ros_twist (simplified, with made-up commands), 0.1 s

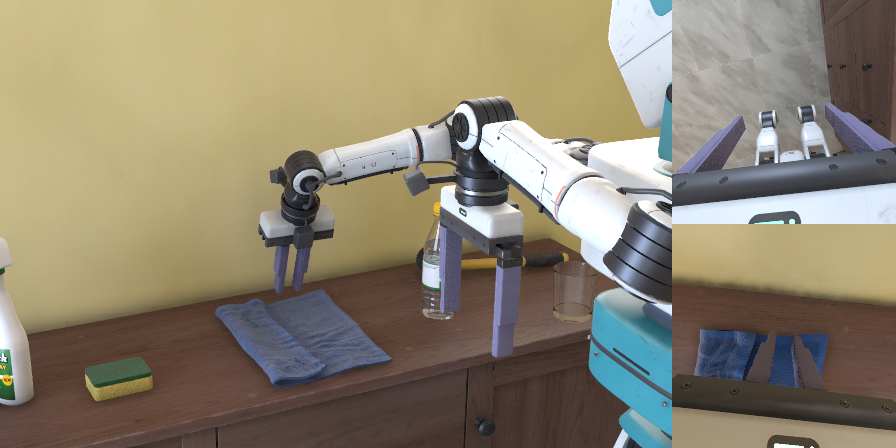R 390 -701 45, 1 -34 -94, -100 -4 0, 26. L 373 -13 257, 0 0 -100, 0 -100 0, 128. Camera 990 1088 835, -34 -88 -34, -93 36 0

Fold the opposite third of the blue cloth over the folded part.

right_twist: {linear: {x: -0.159, y: -0.040, z: -0.022}, angular: {x: 0.00, y: -0.01, z: -0.04}}
right_gripper: {position: 0.026}
left_twist: {linear: {x: 0.000, y: 0.000, z: 0.000}, angular: {x: 0.00, y: 0.00, z: 0.00}}
left_gripper: {position: 0.128}
